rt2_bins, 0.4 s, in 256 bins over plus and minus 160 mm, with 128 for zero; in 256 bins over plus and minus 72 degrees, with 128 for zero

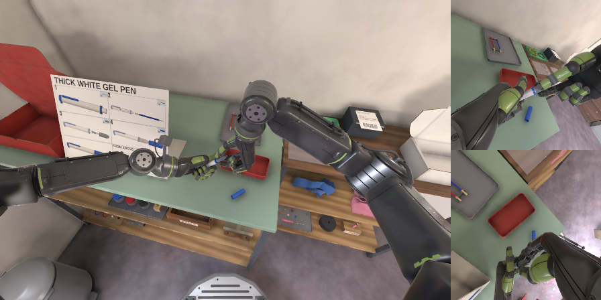R 432 9 151, 10 74 -67, -7 -66 -75, 7, tips 15 34 125, 24 56 126, 6 55 126, -10 40 66, -21 39 59. L 406 19 81, -46 -79 -40, -89 38 26, 0, tips 54 -100 78, 23 -46 56, 5 -44 52, -13 -42 47, -30 -43 47. Base. Head 0 49. Camera 101 1 570, 66 0 -76, 0 -100 0

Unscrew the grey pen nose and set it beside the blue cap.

0 127 128 129 103 74 189 255 129 142 124 127 121 126 127 124 125 128 128 126 129 128 126 128 128 128 128 128 128 255 128 128 128 128 128 128 128 128 128 128 128 128 128 128 128 128 128 128 128 128
